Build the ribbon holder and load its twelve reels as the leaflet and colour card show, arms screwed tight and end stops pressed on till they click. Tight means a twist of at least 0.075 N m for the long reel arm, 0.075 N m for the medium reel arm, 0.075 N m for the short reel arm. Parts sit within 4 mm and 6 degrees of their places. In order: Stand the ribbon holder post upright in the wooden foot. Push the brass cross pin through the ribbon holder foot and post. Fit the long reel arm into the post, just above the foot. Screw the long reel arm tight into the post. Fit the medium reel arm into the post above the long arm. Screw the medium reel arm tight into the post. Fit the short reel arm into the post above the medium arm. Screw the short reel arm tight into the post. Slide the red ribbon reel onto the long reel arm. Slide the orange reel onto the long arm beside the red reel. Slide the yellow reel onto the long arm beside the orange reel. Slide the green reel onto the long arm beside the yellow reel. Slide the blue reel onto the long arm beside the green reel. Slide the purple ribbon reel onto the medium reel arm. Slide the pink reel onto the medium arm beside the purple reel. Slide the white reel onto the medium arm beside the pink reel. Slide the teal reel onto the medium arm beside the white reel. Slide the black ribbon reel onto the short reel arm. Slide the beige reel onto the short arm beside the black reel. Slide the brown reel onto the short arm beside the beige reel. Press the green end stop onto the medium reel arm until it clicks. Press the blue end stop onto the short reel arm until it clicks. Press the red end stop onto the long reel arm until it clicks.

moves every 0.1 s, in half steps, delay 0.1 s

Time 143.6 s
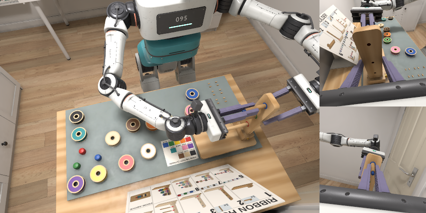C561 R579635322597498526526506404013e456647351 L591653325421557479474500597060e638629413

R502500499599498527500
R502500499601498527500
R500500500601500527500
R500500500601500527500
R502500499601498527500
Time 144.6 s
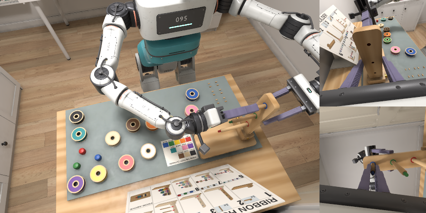C561 R579635322597498525490590543013e453632349 L591653325421557479474500597060e638630413

R502500499599498527500
R500500500599498527500
R500500500601498527500
R502500499601498527500
R502500499599498527500
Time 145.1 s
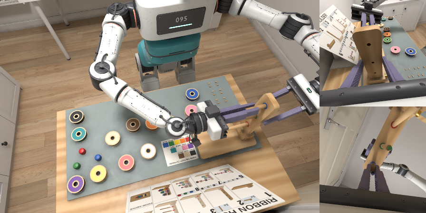C561 R579635322597498526475513596013e454626349 L591653325421557479474500597060e638630413

R500500500601498527500e507468501
R500500500601498528500
R500500500601498528500
R500500500596498526500
R500502500571500520500
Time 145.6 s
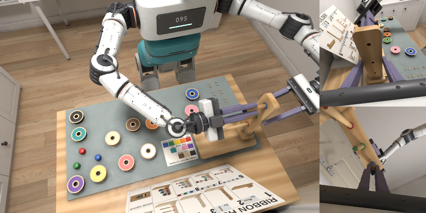C561 R579635322597498526481426565013e456619349 L591653325421557479474500597060e638630413

R500500500547500513500
R500500500537500510500
R500500500534500509500
R501500502534500509500
R501500502530498509500
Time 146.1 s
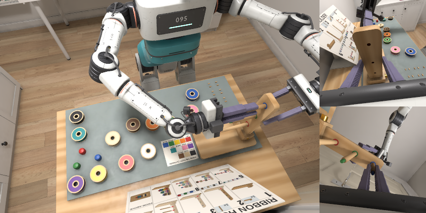C561 R579635322597498525490405529013e457617349 L591653325421557479474500597060e638630413

R500500500518498506500
R500500500507500501500
hold
hold
R502500499500500500510
R500500500500500500507
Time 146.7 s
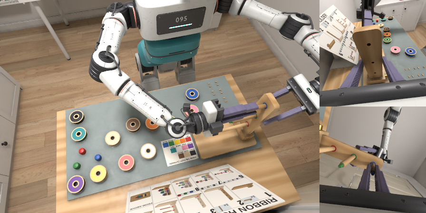C561 R579635322597498526492403524013e457616349 L591653325421557479474500597060e638630413

hold
hold
hold
hold
R500500500475500493500
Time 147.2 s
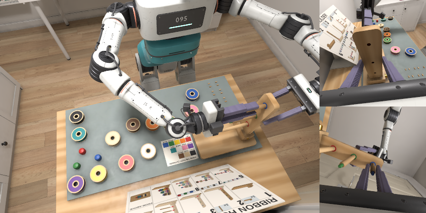C561 R579635322597498526492403524020e457616349 L591653325421557479474500597060e638630413

R500500500429502482500
R500500500397502472500e492520497
R500500500387502470500
R499500498387502470500
R497502499387502470500
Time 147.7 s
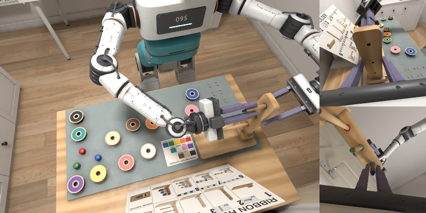C561 R579635322597498526477451584020e455622349 L591653325421557479474500597060e638629413

R499500498414502476480
R503500501459502489500
R503500501490500498500
hold
hold
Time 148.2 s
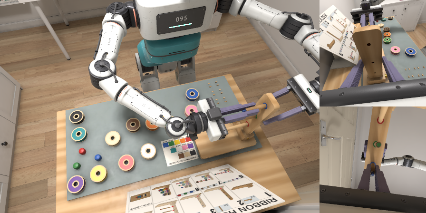C561 R579635322597499526474501597013e454625349 L591653325421557479474500597060e638629413

hold
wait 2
R500498500536500508500e501482502
R500498500571500520500
R500500500584498523500
R500500500586498522500
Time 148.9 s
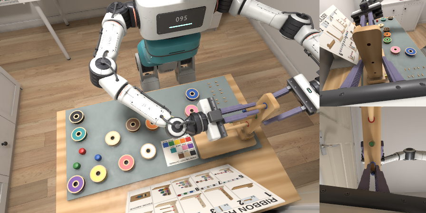C561 R579635322597499525475467591013e455621349 L591653325421557479474500597060e638629413

R500500500586500522500
R500500500584498523500
R500502500584498523500
R500500500579498523500
R500500500551500513500
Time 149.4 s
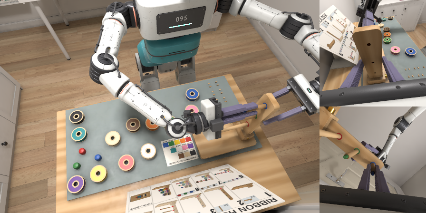C561 R579635322597498526488408538013e457617349 L591653325421557479474500597060e638629413

R500500500519500505500
hold
hold
R500500500500500500510
R500500500500500500507
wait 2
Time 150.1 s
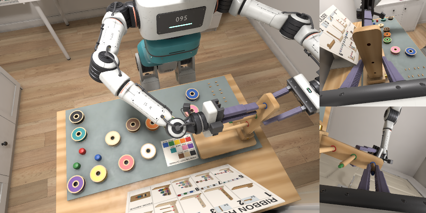C561 R579635322597498525492403524013e457617349 L591653325421557479474500597060e638629413

hold
hold
R500500500491500499500
R500500500451500488500
R500500500411502475500e495514498
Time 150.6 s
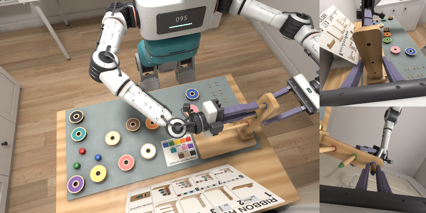C561 R579635322597499526490405531020e457617349 L591653325421557479474500597060e638629413

R499502498392502470500
R500500500387502470500
R500500500387502470500
R497500499394502471480
R499500498434502483500
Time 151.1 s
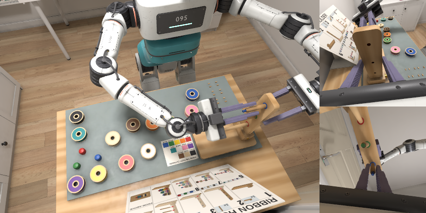C561 R579635322597498526474481595020e455624349 L591653325421557479474500597060e638629413

hold
R501500502497500499500
hold
hold
hold
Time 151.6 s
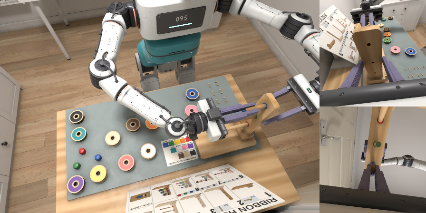C561 R579635322597498526474501597013e454625349 L591653325421557479474500597060e638629413

hold
R500500500536500508500
R500500500571500520500
R502500499584498523500
R502500499581498522500
R500500500562500517500e504482500
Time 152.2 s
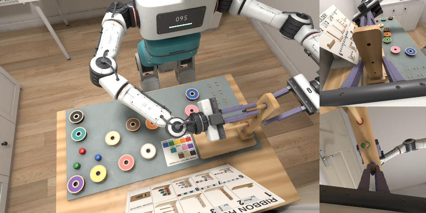C561 R579635322597498526477446581013e456621349 L591653325420557478474500597060e638629413

R500500500473500492500 L500500500
hold
hold
hold
hold
R500500500537500510500
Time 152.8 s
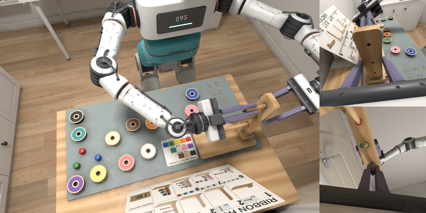C561 R579635322597498526476456587013e455622349 L591654325421557479474500597060e638629413

R500500500574500521500
R500500500589498525500
R500500500584498523511
R500500500552500515500
R500500500519500505500
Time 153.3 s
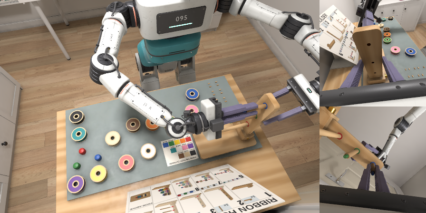C561 R579635322597498526487410542013e456618349 L591653325421557479474500597060e638629413

hold
hold
hold
R497500499
R480502493
R456502488496500502503 L498500501
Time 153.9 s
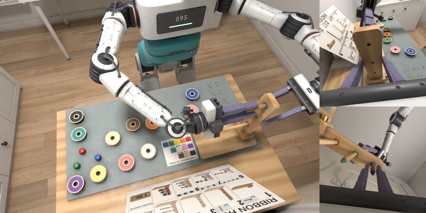C561 R578635321597498526488409539024e455618349 L591654325420557479474500597060e638629413

R429506482486496504500
R413510479472492505508
R402522474446488510500e463470509
R398532474422482516507
R395536473408476520500 L500500500500500500500
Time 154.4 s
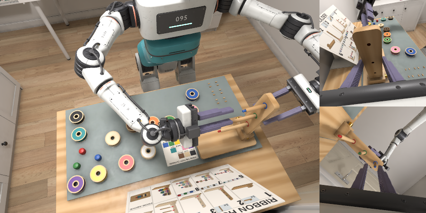C561 R554640315594517531490430570039e444612351 L591653325421557478474500597060e639629413

R394542471405470521507
R396546470405464521500
R393548469407456522507
R392552470413448524500
R391556468418440526507
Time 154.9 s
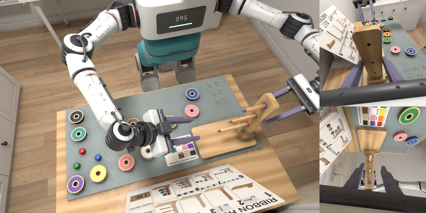C561 R525652308575561527464502593053e438605355 L591653325421557479474500597060e639629413

R391560468422434527500
R388562467429428526506
R388564467436422529500
R388566467444420533507
R389568469452416536500e497514497
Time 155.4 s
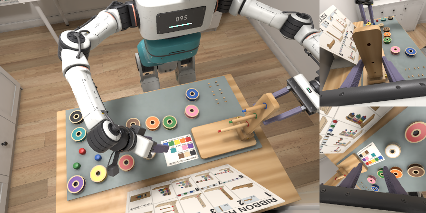C561 R495669299539591518411531535073e437604355 L591653325421557479474500597060e638629413

R389568469459414537505
R400564469467420534500
R417554473471432530500
R439538480479450522500
R461524486487468514500
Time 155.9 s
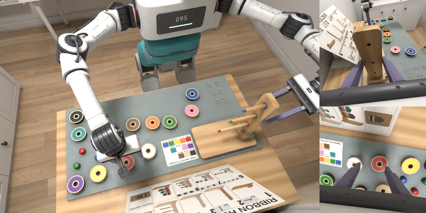C561 R470684292503600503407504464078e433606356 L591653325421557479474500597060e638629413

R482512493492484508500
R495504498497496503503
hold
hold
hold
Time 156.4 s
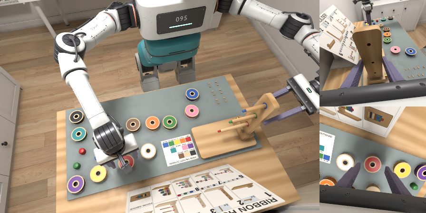C561 R467686291500600500409499458079e432606356 L591653325421557479474500597060e638629413

hold
hold
hold
R500514500
R500530500
R500544500
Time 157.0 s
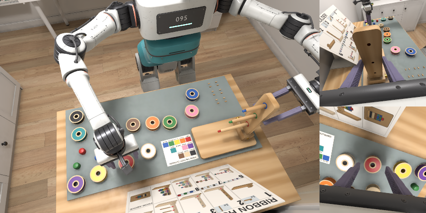C561 R467689291500600500409499458081e432608356 L591653325421557479474500597060e638629413

R500546500
R501538502502500499500
R500524500e494520501
R502512499e494516501
R500506500500500500460e494514501
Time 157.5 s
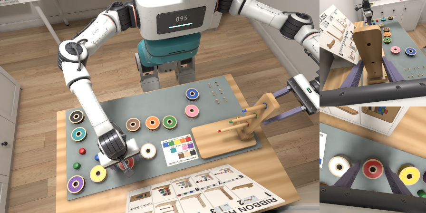C561 R468697291500600501409500458081e432613355 L591653325421557479474500597060e638629413

R500502500500500500460
R500502500500500500460
hold
R500502500500500500460
R500502500500500500490
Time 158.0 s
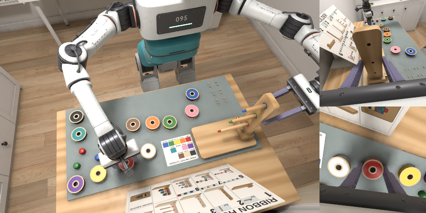C561 R468698291500600501409500458063e432614355 L591653325421557479474500597060e638629413

R500500500500500500490
R500500500500500500490
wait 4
R503478501499500498500
R510454502498496494500
R536440508498484479500
R566444517498470464500
R590454522497460451500
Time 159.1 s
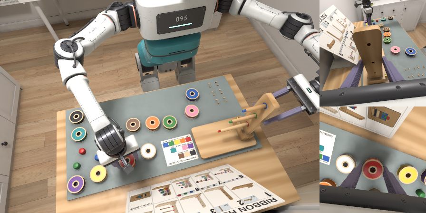C561 R473688292511599499414509450063e427611357 L591653325421557479474500597060e638629413

R603464528496454445500
R608468528494454440500
R608470530491454439500e486540502
R608472530487456438500
R607476531484460437500
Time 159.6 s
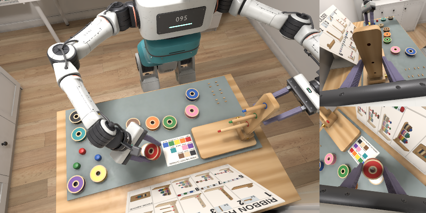C561 R501678300558581508456539419063e422621358 L591653325421557479474500597060e638629413

R604482530479466435500
R604486530475470432500
R602488530474474433500
R599492527470480435500
R592494528470482435500
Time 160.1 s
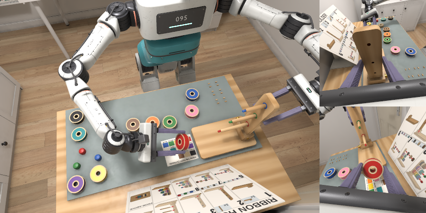C561 R530674308591537517506530405063e426643357 L591653325421557479474500597060e638629413

R585496527471484438500
R576498524477488451500
R563498521484492468500e562540497
R550498516490494482500
R540498511
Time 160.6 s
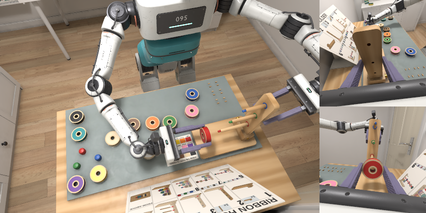C561 R551673314597498525525501403063e443659357 L591653325421557479474500597060e638629413

R523500508
hold
hold
hold
R512502503
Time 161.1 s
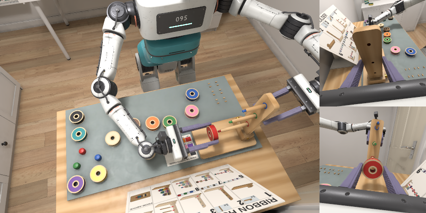C561 R555673315597498526526501403063e445659357 L591653325421557479474500597060e638629413

R525502507498500501500
R530502509
R528500510
R533500510
R540500511
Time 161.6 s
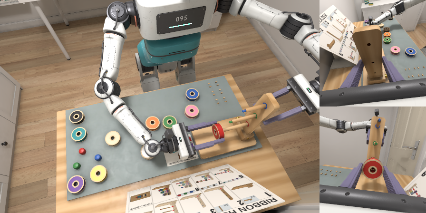C561 R562673318597499526526500403063e449660356 L591653325421557479474500597060e638629413

R547498513
R552498515
R556498513
R556498513
R556500513
